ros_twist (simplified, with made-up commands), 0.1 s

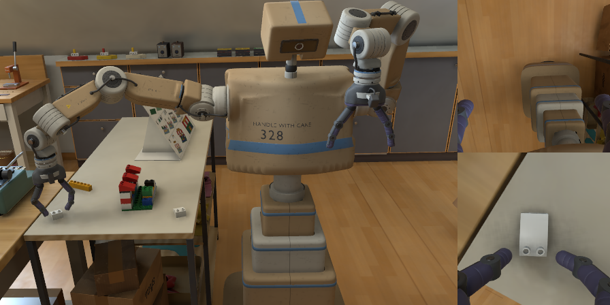R 233 -735 34, 0 1 -100, -55 84 1, 47, tips 0 -32 146, 0 32 146. L 388 128 293, 0 0 -100, 0 -100 0, 126, tips 0 75 146, 0 -74 147. Base. Camera 1359 -167 666, -93 -3 -38, -2 100 -3

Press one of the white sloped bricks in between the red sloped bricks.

right_twist: {linear: {x: -0.001, y: -0.001, z: -0.029}, angular: {x: 0.00, y: 0.00, z: 0.00}}
right_gripper: {position: 0.038}
right_thumb: {thumb_x: 0.000, thumb_y: 0.018, thumb_z: 0.000}
right_index: {index_x: 0.000, index_y: -0.017, index_z: 0.000}
left_twist: {linear: {x: 0.000, y: 0.000, z: 0.000}, angular: {x: 0.00, y: 0.00, z: 0.00}}
left_gripper: {position: 0.126}
left_thumb: {thumb_x: 0.000, thumb_y: 0.000, thumb_z: 0.000}
left_index: {index_x: 0.000, index_y: 0.000, index_z: 0.000}
cmd_vel: {linear: {x: 0.000, y: 0.000}, angular: {z: 0.00}}
